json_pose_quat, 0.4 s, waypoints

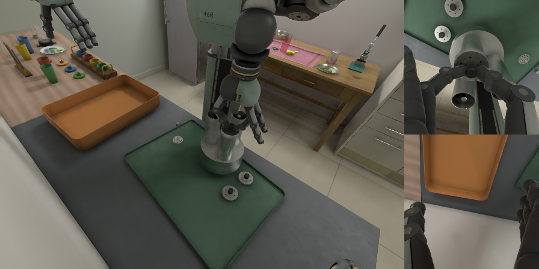R 434 -389 337, 0 0 -100, 0 100 0, 126, tips 0 -75 145, 23 74 147, 0 74 147, -23 74 147. L 463 148 223, 1 0 -100, 1 -100 0, 10, tips 0 14 142, 23 -84 143, 0 -13 144, -23 -88 141. Base. Camera 852 187 560, -67 -21 -71, -36 93 7
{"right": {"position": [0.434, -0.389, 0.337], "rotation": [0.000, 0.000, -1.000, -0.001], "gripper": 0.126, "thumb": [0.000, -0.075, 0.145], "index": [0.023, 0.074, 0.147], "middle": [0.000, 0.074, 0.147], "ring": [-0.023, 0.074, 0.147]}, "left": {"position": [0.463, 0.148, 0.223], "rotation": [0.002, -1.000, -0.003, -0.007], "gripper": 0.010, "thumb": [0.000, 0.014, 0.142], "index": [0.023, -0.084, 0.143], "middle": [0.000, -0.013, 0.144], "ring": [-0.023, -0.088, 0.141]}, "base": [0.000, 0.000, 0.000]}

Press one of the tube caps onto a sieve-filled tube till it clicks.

{"right": {"position": [0.436, -0.389, 0.337], "rotation": [0.001, 0.000, -1.000, -0.001]}, "left": {"position": [0.463, 0.150, 0.219], "rotation": [0.004, -1.000, -0.003, -0.002], "thumb": [0.000, 0.016, 0.142], "index": [0.023, -0.085, 0.143], "middle": [0.000, -0.013, 0.145]}}
